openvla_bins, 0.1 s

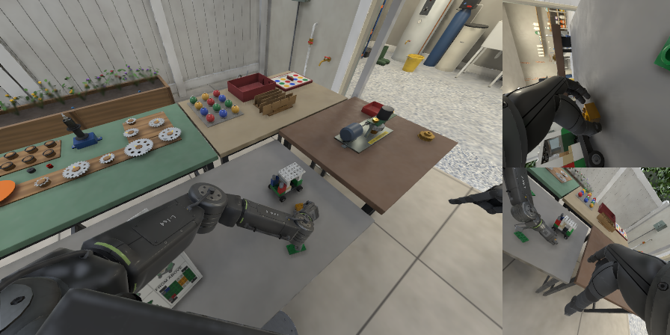R 467 104 362, 0 67 74, -42 -67 61, 60, tips 13 -10 103, 13 87 105, 5 36 62, -8 34 55, -18 33 50. L 209 174 724, -17 -4 98, -97 19 -16, 46, tips 13 -10 105, 20 -69 105, 5 -68 105, -8 -34 56, -18 -33 50. Base. Head 10 48. Camera 1432, 0 -67 -74

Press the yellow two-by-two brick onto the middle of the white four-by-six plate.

128 128 128 128 128 128 190 128 128 128 128 128 128 128 128 128 128 128 128 128 128 128 128 121 120 126 128 128 121 128 124 127 128 131 127 128 130 127 128 128 127 128 128 128 128 128 128 128 128
